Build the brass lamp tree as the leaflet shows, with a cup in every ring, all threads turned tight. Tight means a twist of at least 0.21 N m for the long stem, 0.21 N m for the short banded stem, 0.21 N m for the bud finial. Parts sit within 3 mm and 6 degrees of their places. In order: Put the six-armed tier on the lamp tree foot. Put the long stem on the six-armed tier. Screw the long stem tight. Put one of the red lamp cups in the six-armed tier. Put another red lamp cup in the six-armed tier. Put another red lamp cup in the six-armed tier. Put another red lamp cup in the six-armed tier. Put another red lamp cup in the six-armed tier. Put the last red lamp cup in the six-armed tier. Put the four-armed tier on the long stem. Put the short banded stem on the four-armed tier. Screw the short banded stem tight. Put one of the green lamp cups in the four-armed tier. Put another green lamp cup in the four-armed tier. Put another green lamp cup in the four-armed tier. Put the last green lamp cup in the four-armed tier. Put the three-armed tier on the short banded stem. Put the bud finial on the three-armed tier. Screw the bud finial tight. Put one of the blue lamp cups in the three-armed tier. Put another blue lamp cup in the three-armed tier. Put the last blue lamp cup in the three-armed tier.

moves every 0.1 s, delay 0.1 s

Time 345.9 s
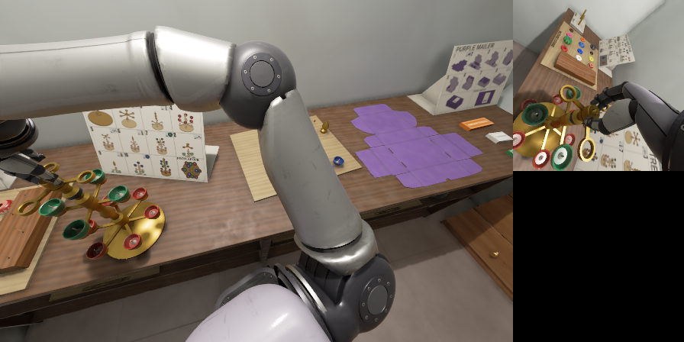C554 R401564296500600500403500526020t512522604i520554605m505555606r491536547e498524301 E469554

hold
R501500499
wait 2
Rt501513496i499494498m500493497
R501499500t500504499i500498499m500497499
R501494499t500499500i500501500m500501500
R501487500t500498500i500502500m500502500
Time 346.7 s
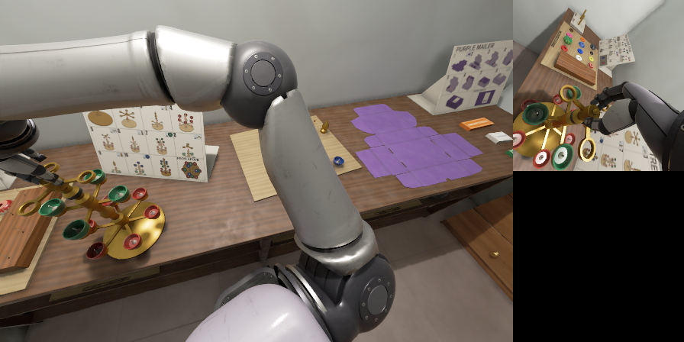C554 R401564296500600500403500526021t512522604i520555605m505555606r491536547e498524302 E469554

R505473502500502500500t500497500i500503500m500503500e503496498
R512464507500504500500t500496500i500504500m500504500
R528469516500509500500t501493500i500507500m500508500r500499504
R542481526500514500500t501497500i500504500m500504499r500498505
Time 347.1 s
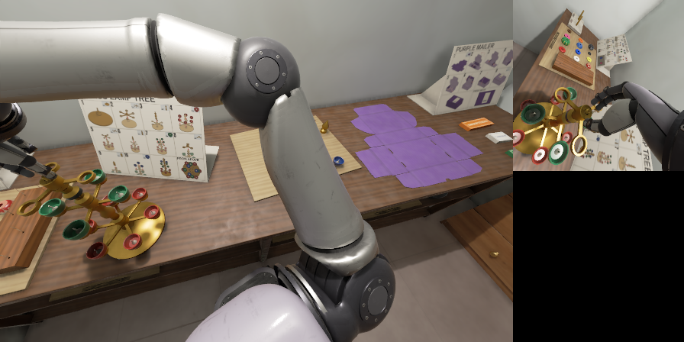C554 R403557297500600500404500528027t512519604i520558605m505559606r491536547e499523301 E469554

R553496533500517500500t501494500i500507500m500506499r500498506e550489511
R556505536500519500500r500499504e553493512
R556512536500519500500m501504500r500500503e552497511
R555516535500519499500r500500502e551498509
